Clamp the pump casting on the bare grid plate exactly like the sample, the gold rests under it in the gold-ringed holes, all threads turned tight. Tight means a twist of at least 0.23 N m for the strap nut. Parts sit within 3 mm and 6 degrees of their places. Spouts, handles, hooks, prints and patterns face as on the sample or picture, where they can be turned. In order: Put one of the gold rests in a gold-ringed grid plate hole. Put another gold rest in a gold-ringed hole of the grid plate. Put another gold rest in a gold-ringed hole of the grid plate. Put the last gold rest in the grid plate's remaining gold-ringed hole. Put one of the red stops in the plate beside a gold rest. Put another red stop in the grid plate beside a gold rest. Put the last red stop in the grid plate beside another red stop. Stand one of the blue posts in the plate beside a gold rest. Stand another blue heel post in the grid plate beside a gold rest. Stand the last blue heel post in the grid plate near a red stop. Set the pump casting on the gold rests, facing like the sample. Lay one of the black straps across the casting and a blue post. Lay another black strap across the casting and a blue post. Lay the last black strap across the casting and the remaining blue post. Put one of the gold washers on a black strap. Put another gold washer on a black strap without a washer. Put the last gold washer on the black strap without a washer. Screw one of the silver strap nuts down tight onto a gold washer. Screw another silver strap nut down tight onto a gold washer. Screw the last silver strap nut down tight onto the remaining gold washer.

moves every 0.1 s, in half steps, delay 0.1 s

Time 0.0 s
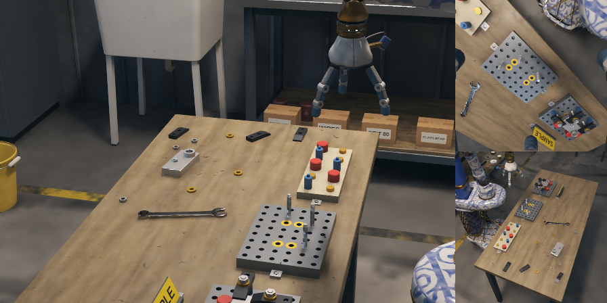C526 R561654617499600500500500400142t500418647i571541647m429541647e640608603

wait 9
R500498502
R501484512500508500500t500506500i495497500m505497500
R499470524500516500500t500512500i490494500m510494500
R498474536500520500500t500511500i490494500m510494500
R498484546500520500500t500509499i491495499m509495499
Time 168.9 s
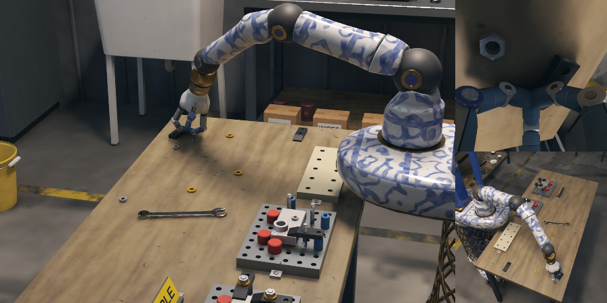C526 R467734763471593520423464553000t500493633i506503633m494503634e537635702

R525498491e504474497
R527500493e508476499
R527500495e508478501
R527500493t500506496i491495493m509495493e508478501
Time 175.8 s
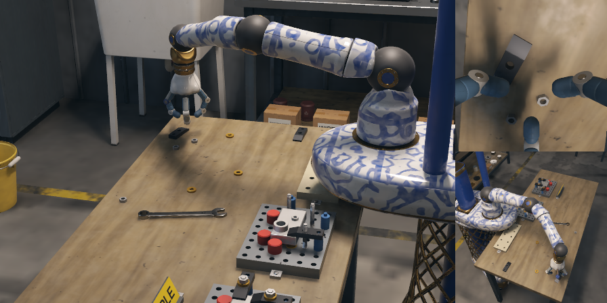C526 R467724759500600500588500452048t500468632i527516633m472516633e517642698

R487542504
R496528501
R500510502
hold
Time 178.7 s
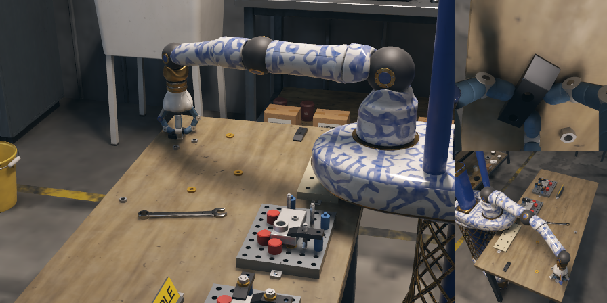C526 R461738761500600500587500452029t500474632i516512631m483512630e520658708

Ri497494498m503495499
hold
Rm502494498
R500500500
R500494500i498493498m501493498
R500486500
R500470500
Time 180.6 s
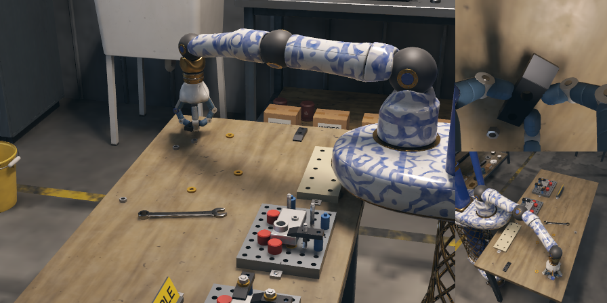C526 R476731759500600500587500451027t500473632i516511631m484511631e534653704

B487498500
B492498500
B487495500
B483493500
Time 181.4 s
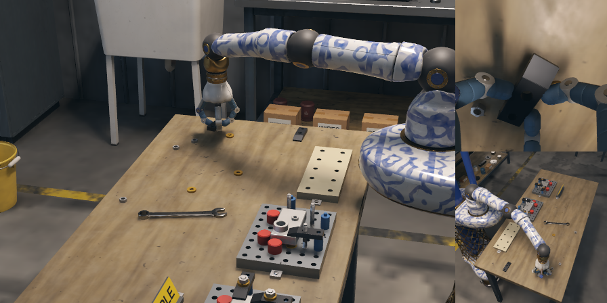C526 R490731758500600500587500451027t500473632i516511631m484511631e548653703

hold
hold
hold
hold
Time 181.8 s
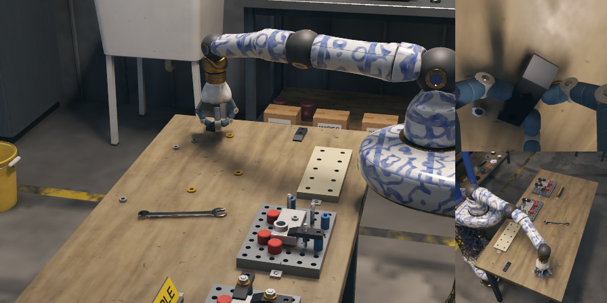C526 R490731758500600500587500451027t500473632i516511631m484511631e548653703

R500484500
R500468498500496500500
R505442489500488500500
R511422475500480500500
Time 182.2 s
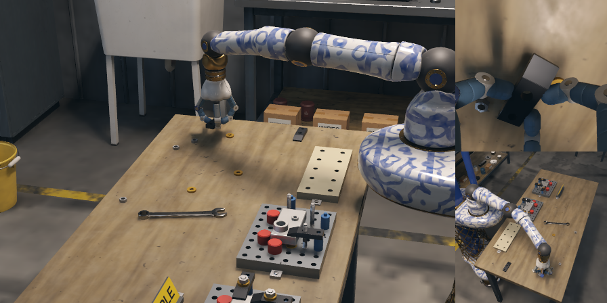C526 R490727758500600500588500452027t500473632i516511631m484511631e547650702

R520416448500474500500
R532424421500470500500
R540444402500466498500
R545466393500462498500e511412393
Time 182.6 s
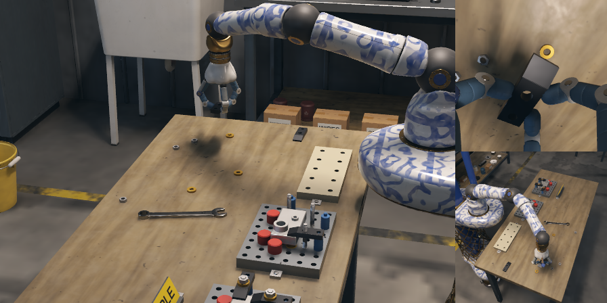C526 R494711747499600500595501469027t500473632i516511631m484511631e545629686

R546484387498460498500e521426398
R546492385498460498500
R548496387498458498500
R548498387500458498500
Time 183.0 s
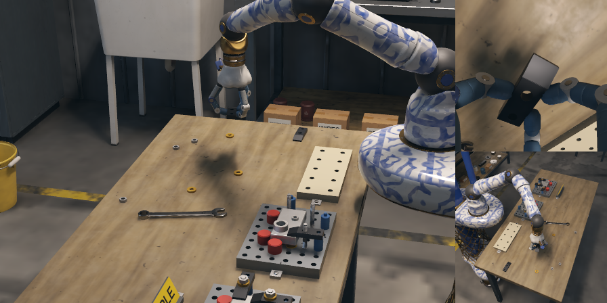C526 R504706723499600500600501498027t500473632i516511631m484511631e549611663

R546500385500456498500t500509495i500493498m499493498
R546500385498456498500
R546498387498456498500
R546498389500456498500
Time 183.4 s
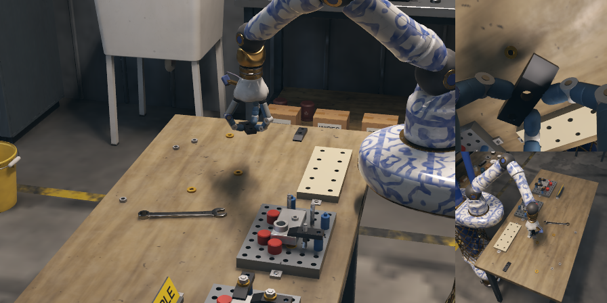C526 R514706698499600500595501531028t500473632i516511631m484511631e561598649

R546500387500456498500
R546500387498458498500
R546498389498458498500
R546498389498458498500
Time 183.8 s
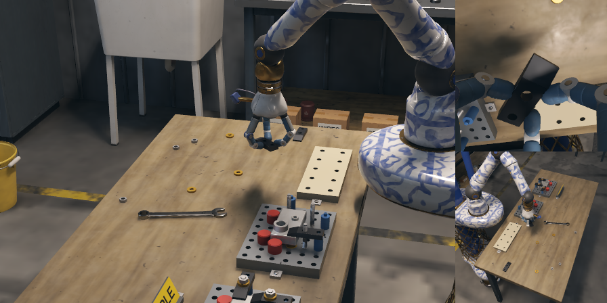C526 R524706673499600501580500560028t500473632i516511631m484511631e574589639

R546500387498460498500
R544500387500462498500e554482468
R544498389500464500500e552486468
R546498389498464500500e550490474
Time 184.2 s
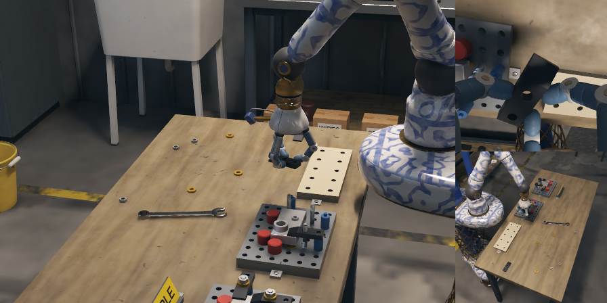C526 R535706648500600501557499582028t500473632i516511631m484511631e587583632

R543502393498466500500
R540510400498470498500
R529522427498478498500
R517530458498486500500
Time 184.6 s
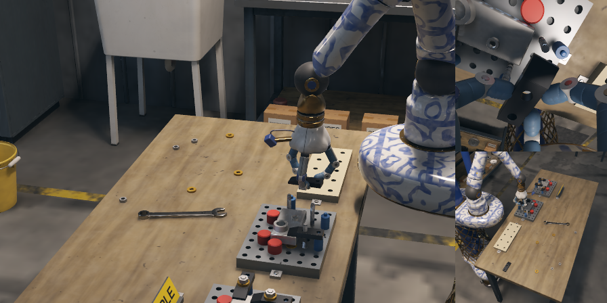C526 R544708624500600501534499594028t500473632i516511631m484511631e597582626

R508520483
hold
hold
hold
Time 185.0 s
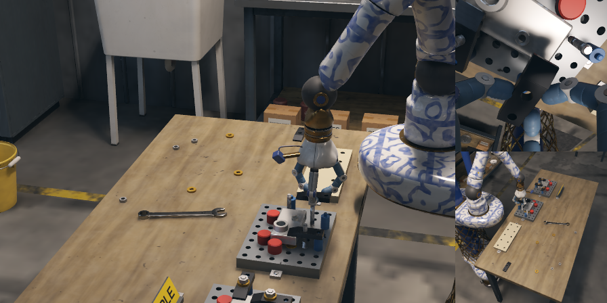C526 R547712619500600500528500596028t500473632i516511631m484511631e596584623

hold
hold
R501504506502498500500
R501508510
R501506508
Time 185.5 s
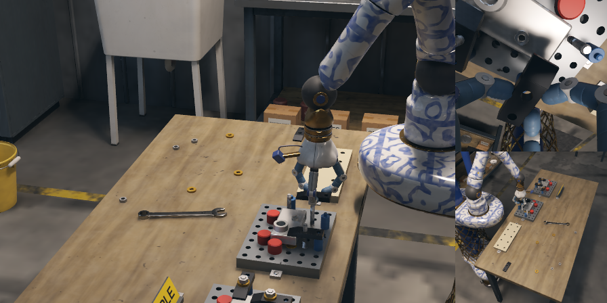C526 R547712619500600501528499596028t500473632i516511631m484511631e596584623

R500506504
R500510500
R500514500
R500512500
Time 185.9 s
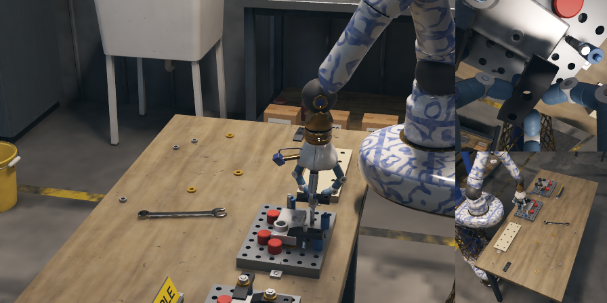C526 R547714620500600501528499596028t500473632i516511632m484511631e594585622

R500510500
R500512500
R500516500
R500516500
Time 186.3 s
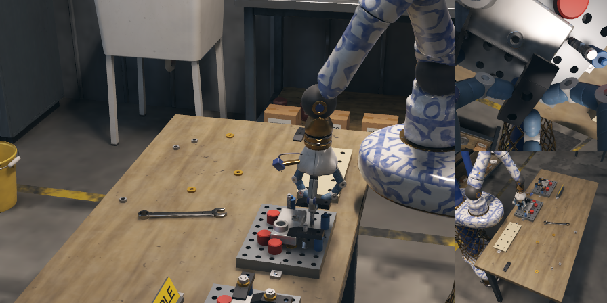C526 R547718620500600501528499596028t500473632i516511632m484511631e592587621

R500516500
R500512500
R500508502
R500508500
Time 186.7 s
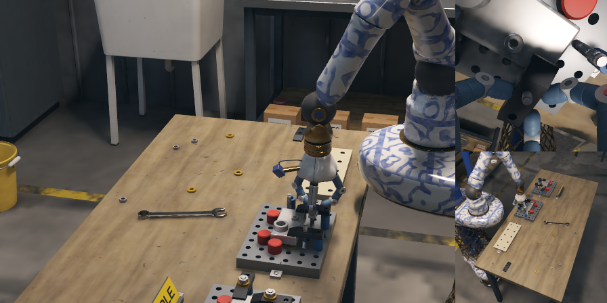C526 R547721620500600501528499596028t500473632i516511632m484511631e589589620

R500508500
R500504500
hold
R500500500
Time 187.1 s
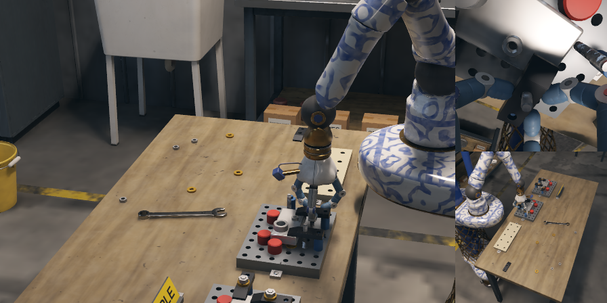C526 R547723620500600501528499596028t500473632i516511631m484510631e588590619

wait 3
Rt500508496i499496499m500497499
Rt500503499i500498500m500498500
Rt500499500i501500500m499500500
Rt500498500i502500500m499500500
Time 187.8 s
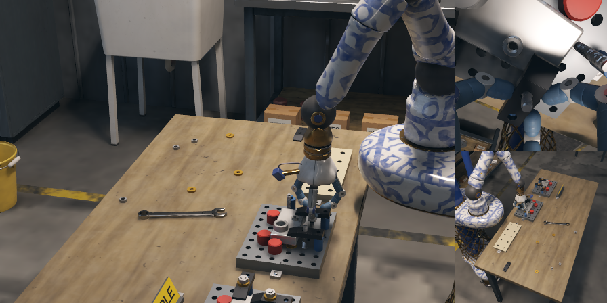C526 R547723620500600501528499596028t500473632i516511632m483511631e588590619

Rt500498500i502501500m498501500
Rt500498500i503501500m497501500
Rt500495500i508504500m492504500
Rt500494502i510504500m491504500
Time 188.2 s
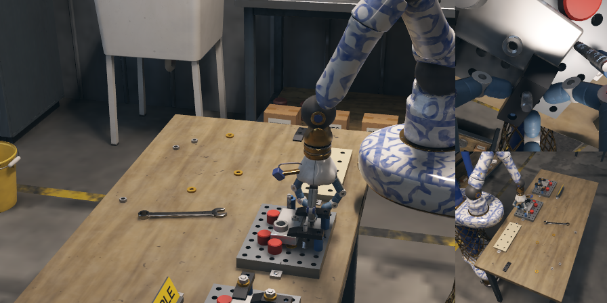C526 R547723620500600501528499596033t500470632i518512632m481512631e588590619

Rt500498501i508503501m493504501
Rt500501500i505502501m496502501
Rm498501501
hold
hold
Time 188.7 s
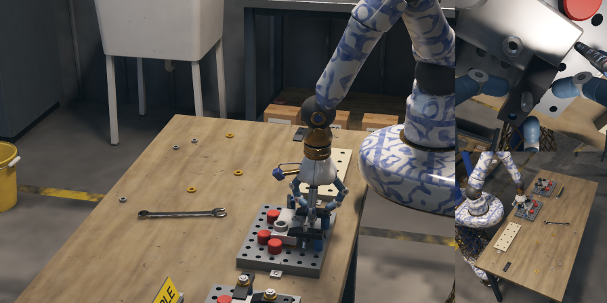C526 R547723620500600501528499596047t500468633i527516632m473516632e588590619

R500484500
R500466502
R501450508500496500500
R500444520502492500500
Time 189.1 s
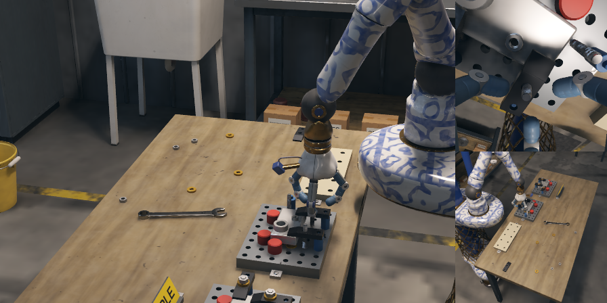C526 R547718620500600501527499596048t500468633i527516633m473516632e591588621

R499456556502484498500
R499474593500476498500
R498490615498470498500
R499498623500468498500
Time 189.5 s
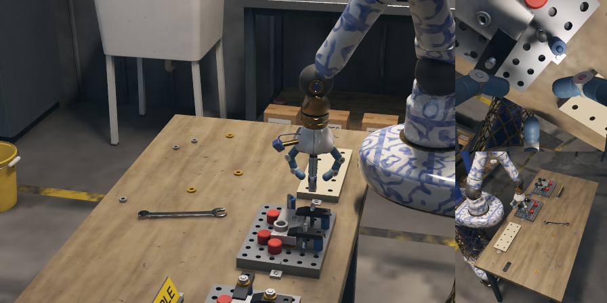C526 R547710635500600501513499599048t500468633i527516633m473516632e594581631

R499500625500464500500
R500500627500462500500
R500500627502462500500
R500500627502460500500
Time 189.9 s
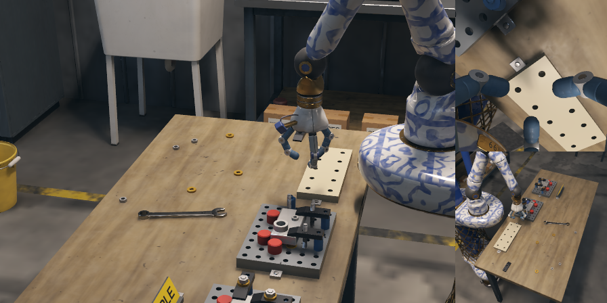C526 R546710663500600500486500599048t500468633i527516633m473516632e588579646

R500500627500458500500
R500500627500458498500
R502500627502456498500
R502500627502456500500
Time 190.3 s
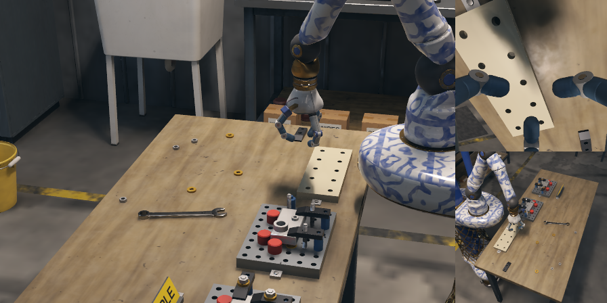C526 R546710691500600500456501590048t500468633i527516633m473516632e583579661

R504500627502458500500e478518564
R504500627500460500500e480522566
R505502626500460500500e483526570
R504504627502460500500e485530575
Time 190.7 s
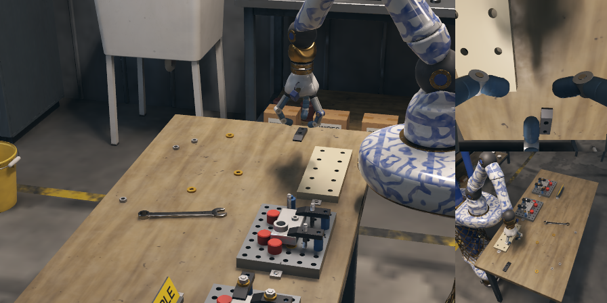C526 R547710719500600500430501571048t500468633i527516633m473516632e578583676

R505514626502462500500e484536579
R505530620502464500500e484546583
R505556603500466502500e482558584
R504576581500468502500e482566580
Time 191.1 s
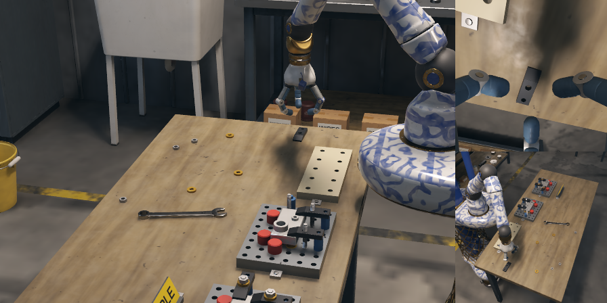C526 R548715746501600500412501548048t500468633i527516633m473516632e575592694

R502578551502476500500e486558561
R502564520504484500500e489542537
R500536502
R498512498502498502500
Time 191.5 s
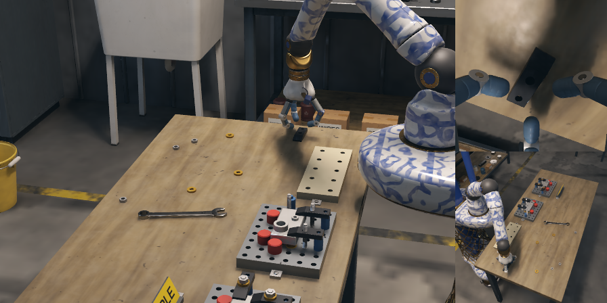C526 R549730756501600500406501534048t500468633i527516633m473516632e572605708

hold
R500498500500500500500
hold
hold
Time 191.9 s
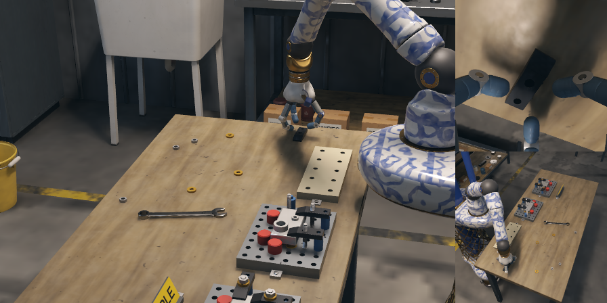C526 R549730756500600500406500533048t500468633i527516633m473516632e572605709

R498508502
R496516501
R498524502
R500528500
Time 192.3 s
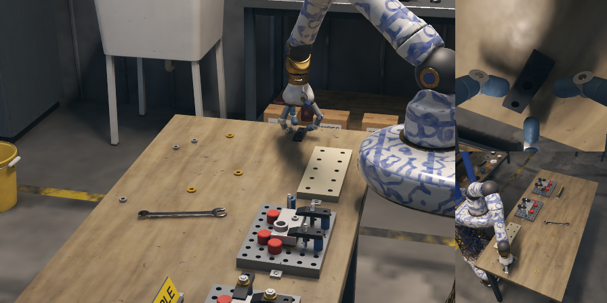C526 R548733756500600500406500533048t500468633i527516633m473516632e571607709

R500524500
R500516500
R500508500
hold
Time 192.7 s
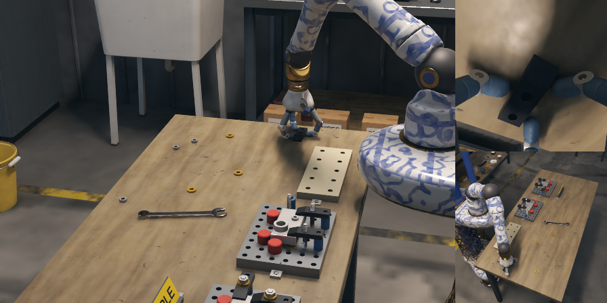C526 R548737756500600500406500533048t500468633i527516632m473516632e570610711

Rt500503500i498499501m502499501
Rt500505500i496498501m504497501
hold
Ri496497500m504497500
Ri496497500m504497500
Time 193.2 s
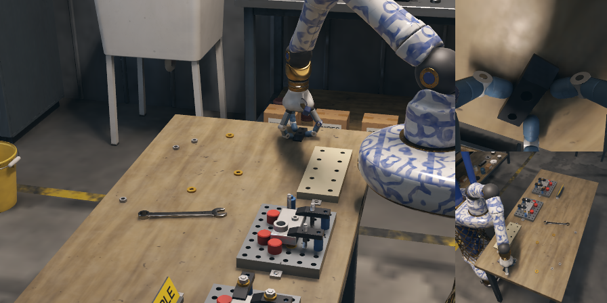C526 R548737756500600500406500533041t500472633i525515633m476514633e570610711

Ri496497500m504497500
Ri496498500m504498500
Ri500501500m504498500
Rt500502499i498499499m502499499
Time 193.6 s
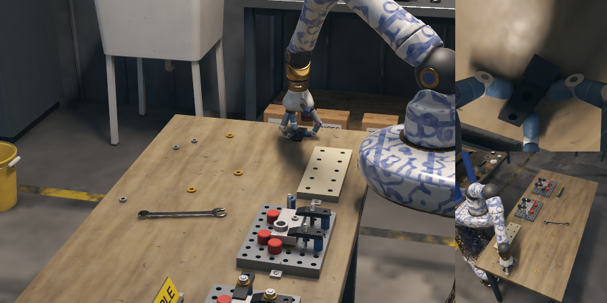C526 R548737756500600500406500533034t500472633i521512632m479512633e570610711

Rt500505498i495497497m504497497
Rt500507496i492494495m507495495
Rt500507497
Rt500508497i494494497m506494497
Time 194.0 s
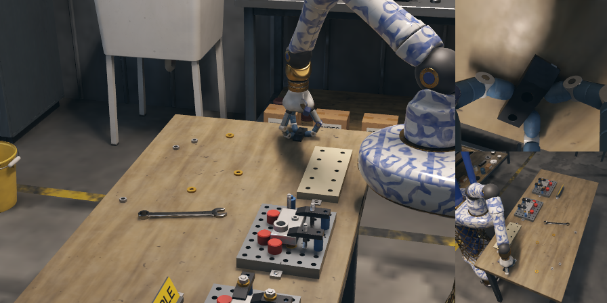C526 R548737756500600500406500533030t500473632i518512631m482511631e570610711

Ri496494498
Ri497494498m503494498
hold
hold
R500486500
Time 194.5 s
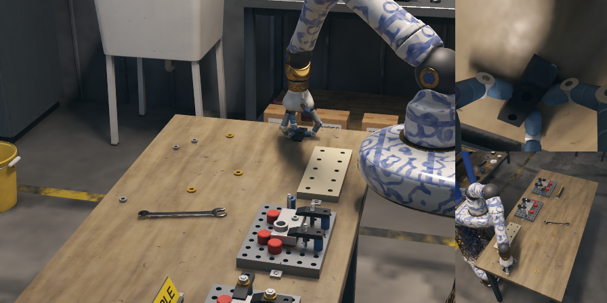C526 R548737756500600500406500533027t500473632i515511631m485511631e570610711

R500468498i498493497m502493497
R499440490
R497414477
R494404451
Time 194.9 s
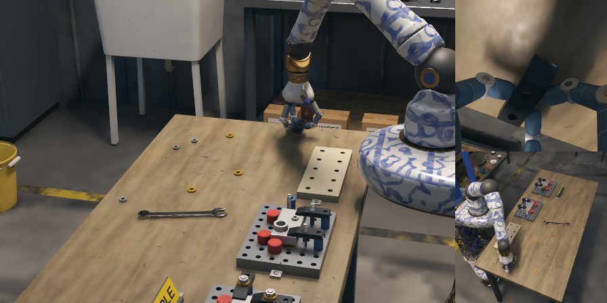C526 R548728755500600500406500533027t500473633i515511631m485511631e571605708

R489408426i499493498m501493498
R486426404500498500500
R483448389i495495496m505495496
R482466381
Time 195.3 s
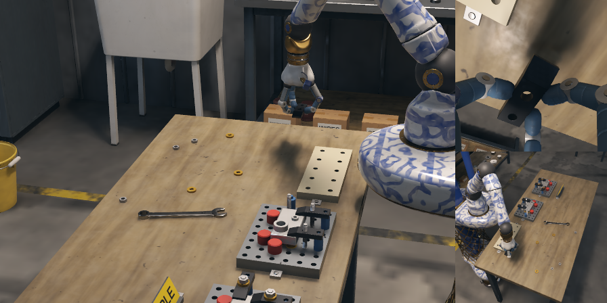C526 R546710737499600501405499532027t500473633i515511631m485511631e577590693

R483480379498498498500
R481490375
R481496375498498500500
R481498375
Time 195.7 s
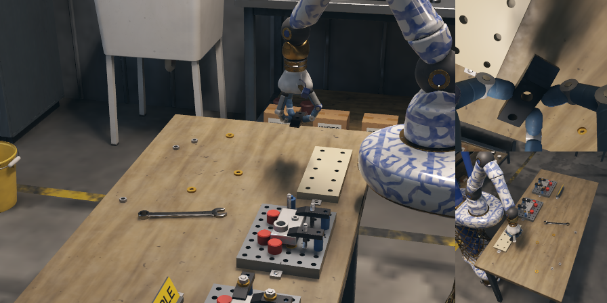C526 R542706710500600501405500531026t500474633i514511631m486511630e581582677

R481500377498498500500i497494497m502494497e505490440
R481500377
R481500375
R483498377500498500500
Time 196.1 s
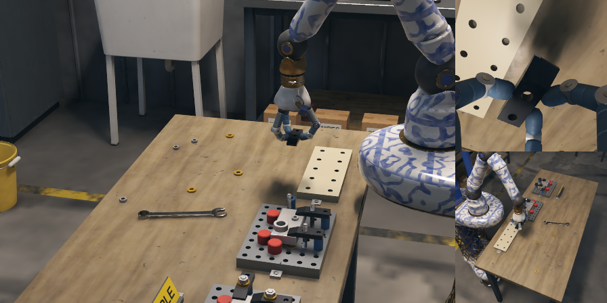C526 R538707682500600501405500530026t500474633i514511631m486511630e583579664

R483498377
R481500377498498500500
R481500379
R480502381
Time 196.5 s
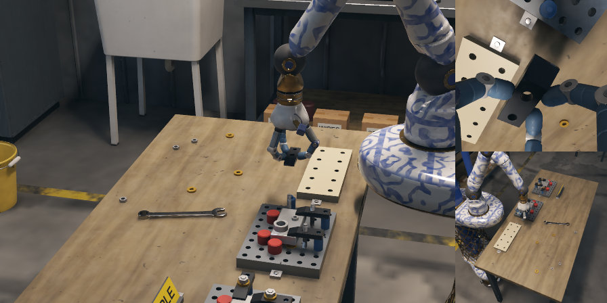C526 R534707655500600501404500529026t500474633i514511631m486511630e584580653

R482508387498498502500
R486522418
R492532451
R496522479
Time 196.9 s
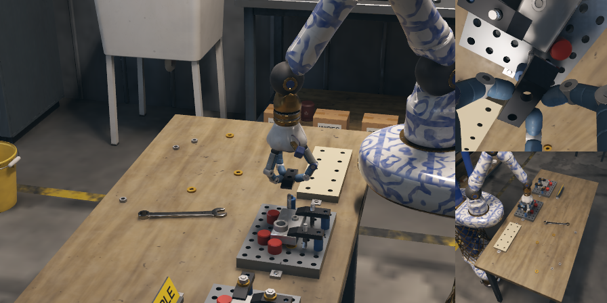C526 R531710633500600500404500528026t500474633i514511631m486511630e582583642

R501506494500500500500
R500498500
hold
R500500502
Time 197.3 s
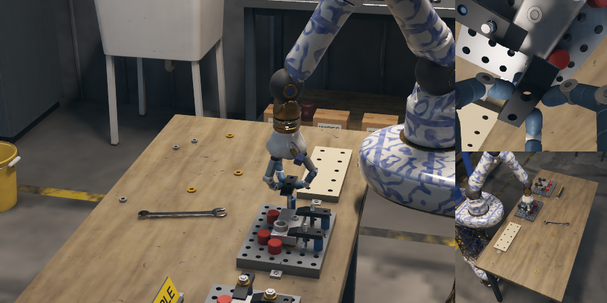C526 R531712632500600501404500528026t500474633i514511631m486511630e580585640

R500504502496498501500t500508496i498493497m501493498
R500508500496496501500
R500512502
R502516500498500500500
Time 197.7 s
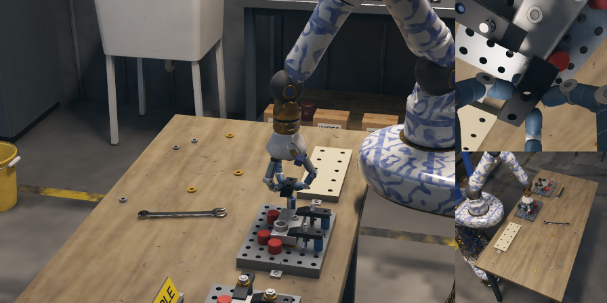C526 R531714632499600499404500527025t500473633i514511631m486511631e579585641

R500514500
R500510500
R500512500
R500516500
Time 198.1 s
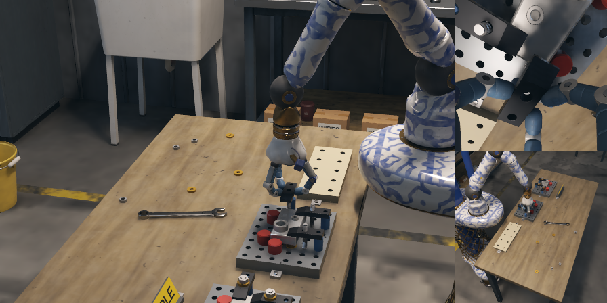C526 R531717632499600498404500527025t500473633i514511631m486511631e576587641

R500516500
R500516500
R500514500
R500508500
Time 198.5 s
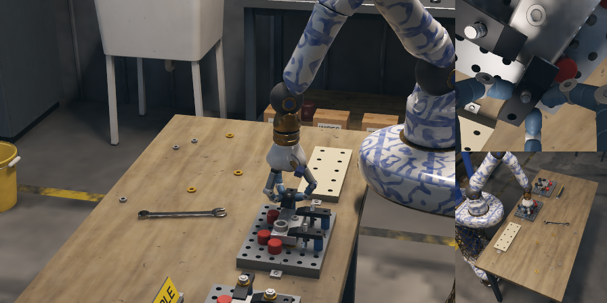C526 R531721632499600498404500527025t500473633i514511631m486511631e574589640

R500506500
R500508500
R500506502
R500502502
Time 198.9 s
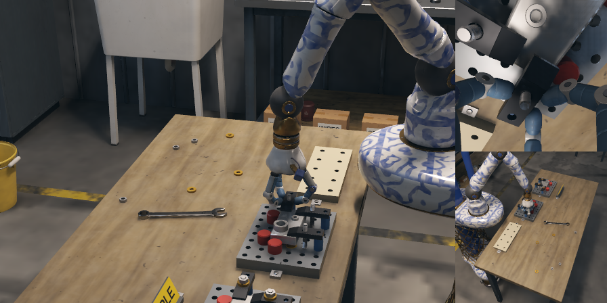C526 R531723632499600498404500527025t500473633i514511631m486511631e572590640

hold
hold
R500500500t500505498i499497499m500497499
Rt500501500i499500500m501500500
Rt500499500i501500500m499500500
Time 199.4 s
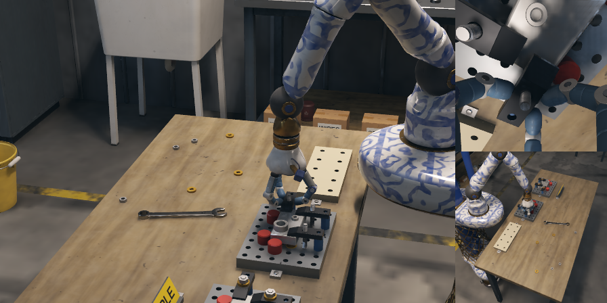C526 R531723632499600498404500527026t500473633i514511631m486511631e572590640

Rt500498500i502501500m498501500
Rt500498500i503501500m497501500
Rt500497500i503501500m497501500
Rt500493501i510504501m489505501
Rt500495501i510504501m489504501
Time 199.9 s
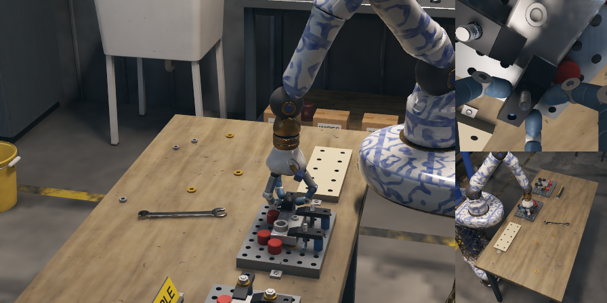C526 R531723632499600498404500527031t500470633i517512631m484512631e572590640

Rt500499500m491503501
Rt500502499i505502501m495501501
hold
hold
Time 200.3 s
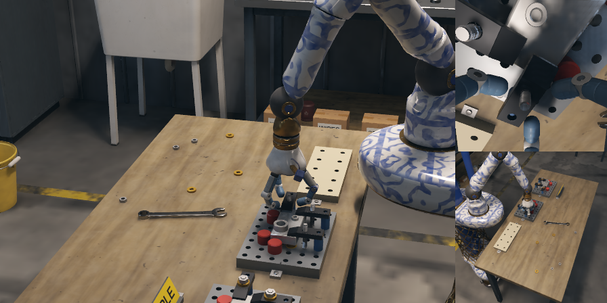C526 R531723632499600498404500527047t500467633i527516632m473516632e572590640

R500484500t500505499i496497500m504498500
R500468500t500505500i496497500
R498454504i496497500m504498500
R489446509500498500500t500503500i496498500m503498500
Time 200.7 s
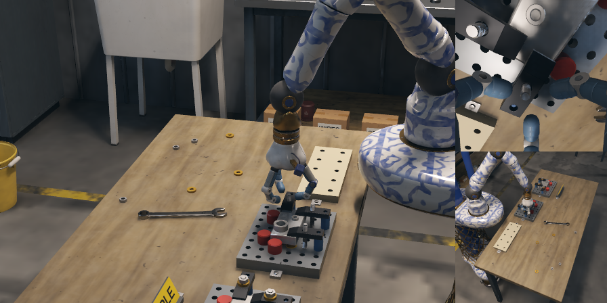C526 R531718632499600498404500527040t500471633i524514632m476514632e574588640

R464454528502496500500i499499500m501499500
R438470549502494498500t500504498i496497498m504497498
R418488562500494498500t500501500i499499500m500499500
R407498569500492500500t500502499i496498498m504498498
